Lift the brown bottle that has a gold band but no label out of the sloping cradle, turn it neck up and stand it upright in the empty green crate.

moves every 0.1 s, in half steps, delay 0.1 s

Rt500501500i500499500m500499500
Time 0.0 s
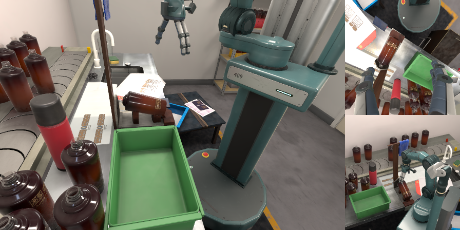C536 R502538397500600500571500429106t500437622i510562623m490562623e551463422

R491504503500502500500t500509500i500491500m500491500
R471512511500506500500t500509502i500497501m500497501
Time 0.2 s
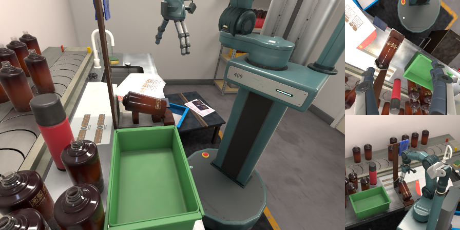C536 R502538397500600500571500429106t500437622i510562623m490562623e551463422

R456530517500514500500t500517504i500488503m500488503
R451552520500526500500t500502499i500497499m500497499
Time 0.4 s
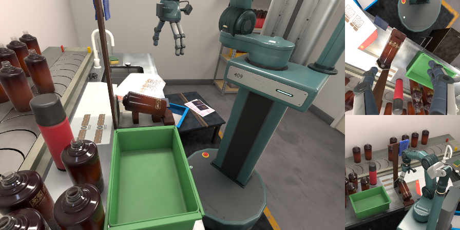C536 R498540399500600500568500427098t500444623i510557624m490557624e548464422

R451570520500532500500i500498499m500498499
R456584519502536501500t500496497i500501498m500501498
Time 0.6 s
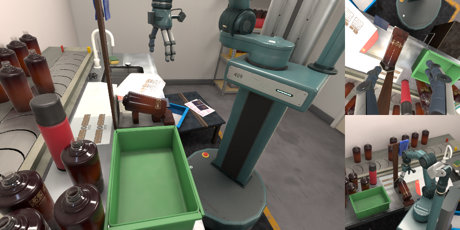C536 R493547401501600500560499420088t500449624i510552625m490552625e543465420

R460592518501538503500t500500499i500501499m500501499
R465596516499538502500t500514502i500488502m500488502
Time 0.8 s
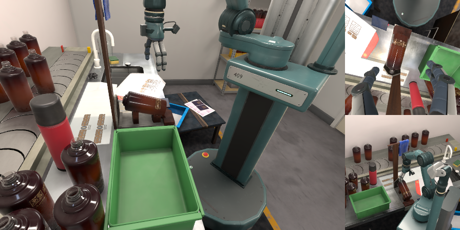C536 R488557403501600500548500412093t500446623i510554624m490554624e535468419

R471592511499536502500t500501500i500498500m500498500
R475588506502532501500t500511501i500492501m500492501
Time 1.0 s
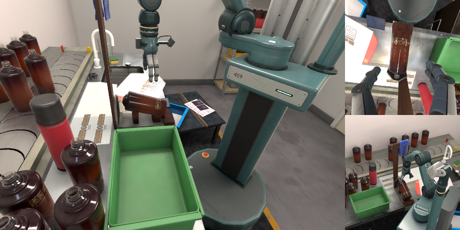C536 R484567405501600500535499406082t500452624i510549624m490549624e528472417

R480574504502526501500t500496499i500503499m500503499
R485556501499516502500t500495499i500503499m500503499
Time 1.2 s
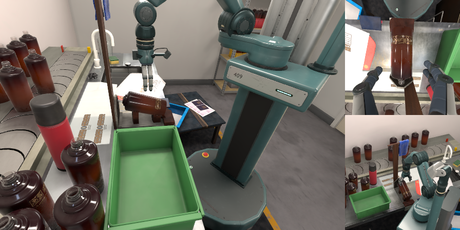C536 R481577406501600500524500403079t500454624i510547624m490547624e521478416

R494534500499508502500
R498512499i500503499m500503499
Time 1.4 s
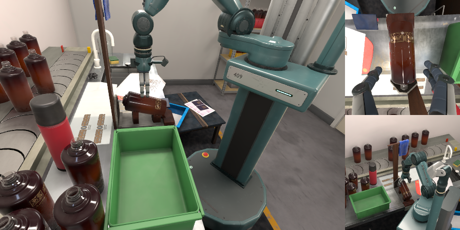C536 R479582406501600500519500402085t500450623i510549624m490549624e516482415

hold
R502498501
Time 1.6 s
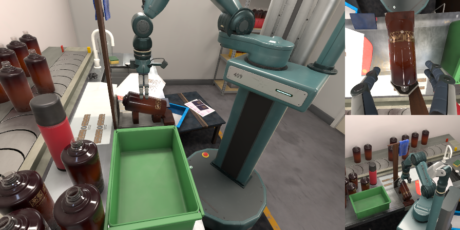C536 R479583406501600500518500402088t500448623i510551624m490551624e515483415

hold
hold
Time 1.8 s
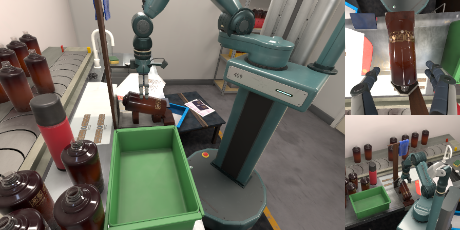C536 R479583406500600500518500402089t500448623i510551623m490551623e515483415

R503498499
R504496499
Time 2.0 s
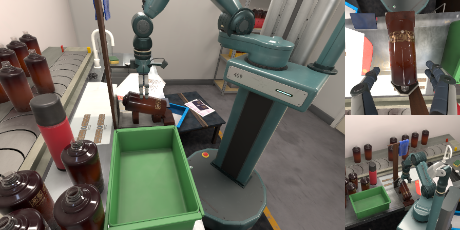C536 R479583406500600500518500402089t500448623i510552623m490552623e515483415

hold
R503498499
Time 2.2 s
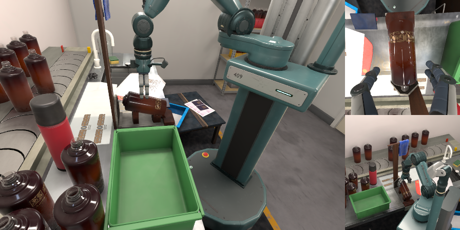C536 R479583406500600500518500402089t500448623i510552623m490552623e515483415

hold
hold
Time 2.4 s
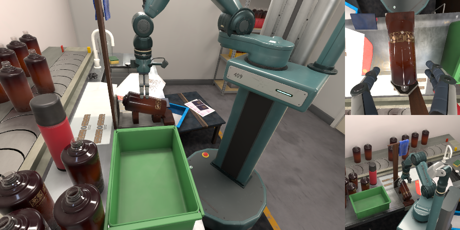C536 R479583406500600500518500402089t500448623i510552623m490552623e515482415

R497522497
R491546495500498500500
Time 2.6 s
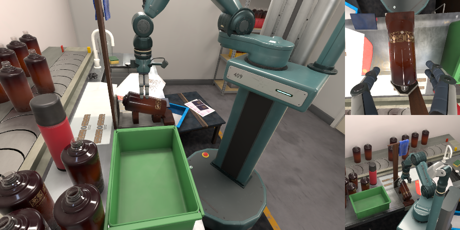C536 R479584406500600500518500402089t500448623i510552623m490552623e515482415

R487558496
R483560494499498502500t500505500i500496500m500496500
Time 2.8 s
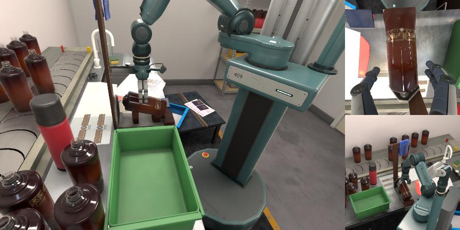C536 R478590405501600500519500402089t500448623i510552623m490552623e512486414

R485554495t500506500i500495500m500495500e478548497
R489544496i500495500m500495500e480540496
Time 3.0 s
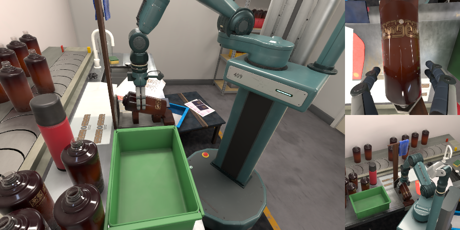C536 R476597405500600500519500402086t500450623i510550623m490550623e508491413

R494534498i500495500m500495500e483530494
R494524498i500495500m500495500e487520496
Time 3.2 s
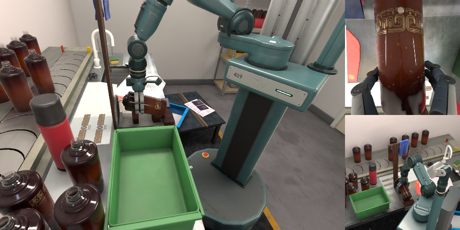C536 R475600405500600500519500402080t500453623i510548623m490548623e506496412

R496512499t500501500i500495500m500495500e497514501
Rt500502500i500495500m500495500e498504499
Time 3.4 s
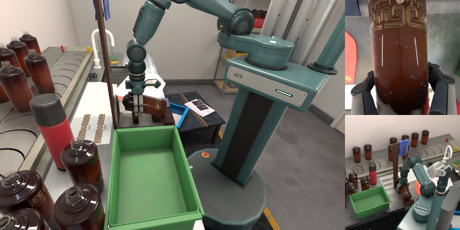C536 R474603404500600500519500402077t500453623i510545623m490545623e505499412

Rt500503500i500495500m500495500
Rt500504500i500495500m500495500
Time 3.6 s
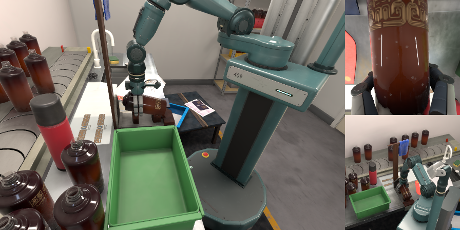C536 R473604404500600500519500402073t500454623i510542623m490542623e505499412

Rt500504500i500495500m500495500
Rt500499500i500495500m500495500
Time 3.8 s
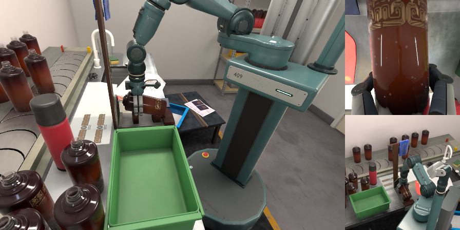C536 R473604404500600500520500402069t500456623i510539623m490539623e505499412

Ri500495500m500495500
Ri500499500m500495500
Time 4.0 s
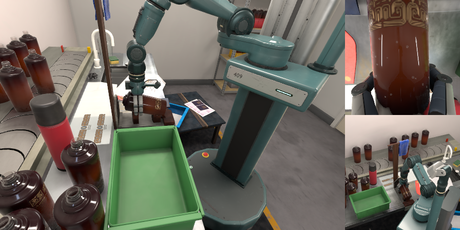C536 R473604404500600500519500402066t500456622i510537623m490536623e504499412

Rm500495500
Rt500510500i500495500
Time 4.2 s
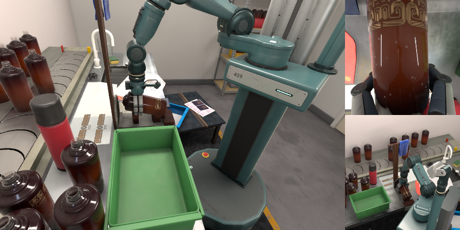C536 R474604404500600500519500402067t500454622i510536623m490535623e505499412

Rt500525497i500484498m500486498
Rt500538492i500474494m500476494
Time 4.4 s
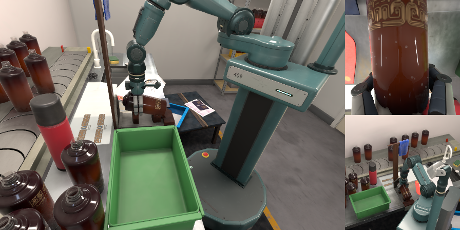C536 R473604404500600500520500402064t500457622i510536623m490534623e505499412

Rt500537490i500470492m500471492
Ri500468492m500469492
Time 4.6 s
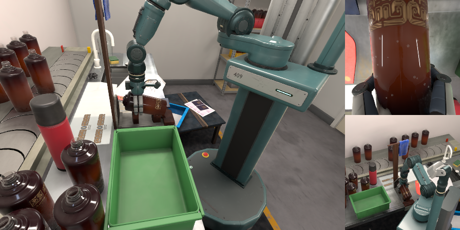C536 R474604404500600500520500402056t500463621i510535623m490533623e505499412

R504494501i500468492
R506474502m500470492
